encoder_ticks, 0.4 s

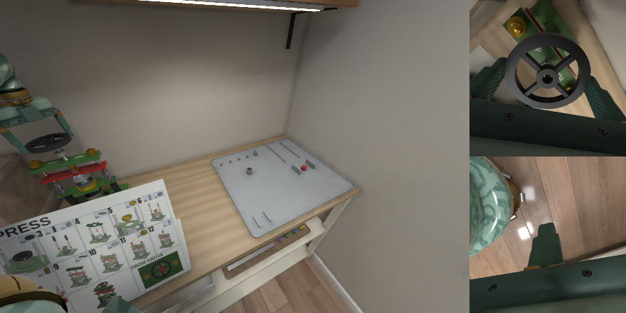R joints -4 12 -26 36 -4 -15 -3, 151 -290 466, 20 -5 -98, 66 -73 17, 0. L joints 105 80 -74 47 128 -142 -75, 333 729 1156, -1 0 -100, 100 -7 -1, 101. Torso joints 375. Base. Head 20 38. Camera 133 29 1425, 74 27 -61, 34 -94 0
1997,2179,1750,2453,2000,1875,2017,0,3237,2960,1210,2578,3505,431,1193,101,375,0,0,2048,2275,2479

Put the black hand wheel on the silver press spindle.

1997,2180,1750,2455,2000,1873,2017,0,3229,2960,1209,2588,3504,445,1196,97,375,0,0,2048,2275,2480
